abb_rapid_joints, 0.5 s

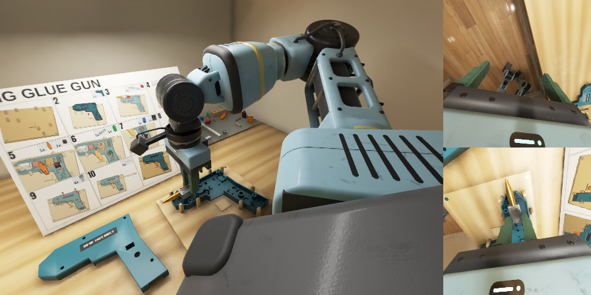R joints 29 113 14 134 110 -78 -12, 372 -356 55, 0 -1 -100, 85 -52 0, 21. L joints 150 53 -83 112 -68 107 -92, 455 252 167, 0 0 -100, 41 -91 0, 110. Torso joints 230. Base. Head -70 34. Camera 197 -84 368, 28 -78 -55, -94 -34 0
T_ROB_R: MoveAbsJ [29.1,113.4,14.2,134.2,109.9,-78.0,-11.7], vmax, fine, tool0;
T_ROB_R: g_MoveTo 20.8;
T_ROB_L: MoveAbsJ [149.7,53.1,-83.2,112.4,-67.5,106.9,-92.3], vmax, fine, tool0;
T_ROB_L: g_MoveTo 110.0;
Set_torso [229.7];
Set_base [0.0,0.0,0.0];
Set_head [-70.3,33.5];

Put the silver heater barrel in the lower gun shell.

T_ROB_R: MoveAbsJ [27.8,113.1,13.6,134.7,108.3,-76.7,-11.1], vmax, fine, tool0;
T_ROB_R: g_MoveTo 9.6;
T_ROB_L: MoveAbsJ [149.7,53.0,-83.2,112.3,-67.6,106.9,-92.3], vmax, fine, tool0;
Set_base [0.0,0.1,0.0];
Set_head [-70.2,33.5];
